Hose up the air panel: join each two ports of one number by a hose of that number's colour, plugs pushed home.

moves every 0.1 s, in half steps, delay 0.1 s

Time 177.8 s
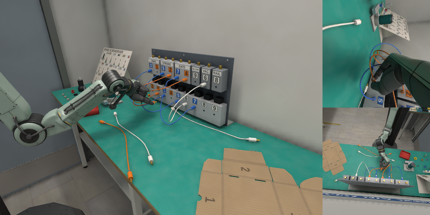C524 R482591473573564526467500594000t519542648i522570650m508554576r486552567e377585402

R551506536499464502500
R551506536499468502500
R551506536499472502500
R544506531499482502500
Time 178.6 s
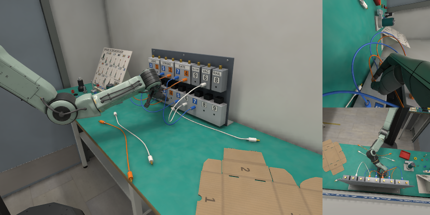C524 R499593486560565547439500579001t519542648i522570650m508554576r486552567e406569411

Rt501506498i500494498m500500501
Rr500500501
Ri501493498
Rm500500501r500499501
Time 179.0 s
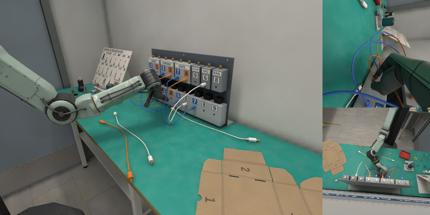C524 R499594486560565547439500579001t519542648i521570650m508554576r486552568e406569411

hold
hold
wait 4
R506500502497498501500t502510497i502490497m500500501r500500501
R509502505497496501500t502514496i502486496
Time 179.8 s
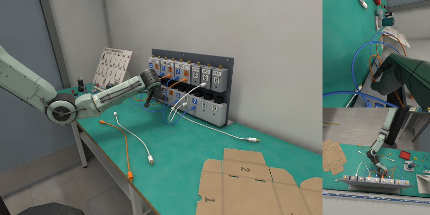C524 R499594486560565547439500579001t519542648i522570650m508554577r486551568e406569410

R511500506m500500499r500501500
R509500505r500501499
R505498504
R505500504t502512497i502488496r500500499
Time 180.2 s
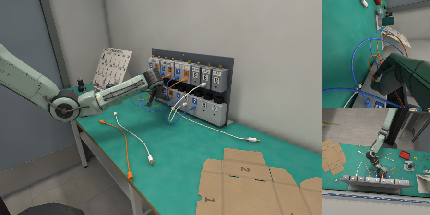C524 R501594487559565547437500578000t519542648i522570650m508554576r486552568e409567412

R505500504i502489496
R505498504t502513496i502487495
R507498505t502517495i502484495
R509500505i502484494
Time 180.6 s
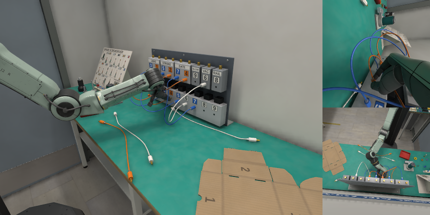C524 R502594488559565547437500578001t519542649i522569650m508554576r486552568e410566412

R510500508t502521493i503480493
R513500511500500500500t503524491i504477490
R515502512t503527489i505474488
R515500510t504531488i506471487
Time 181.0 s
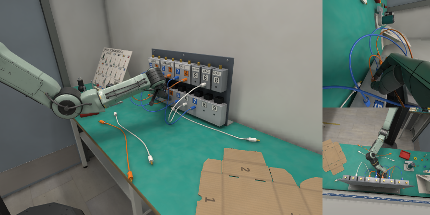C524 R503594489559566547437500578000t519543649i521569650m508554576r486552568e411564413

R517500513t503534486i506468485
R519502513t504535485i507467484
R519502513
R515502510
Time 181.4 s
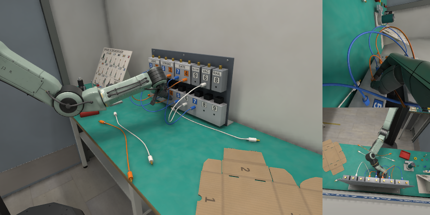C524 R504594490558566547437500578000t521543649i522569650m508554576r486552568e413563414

hold
hold
R509502505
R500500500
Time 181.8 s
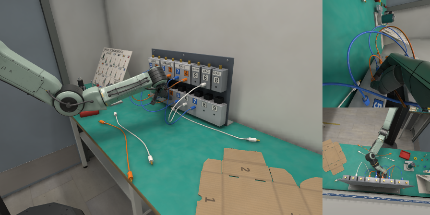C524 R504594490558566547437500578000t521543649i522569650m508554576r486552568e413562414

R497500497
R495500496
R495500496t503525489i505476489m500500502r500499502
Rt501507497i501493497m500499509r500499506
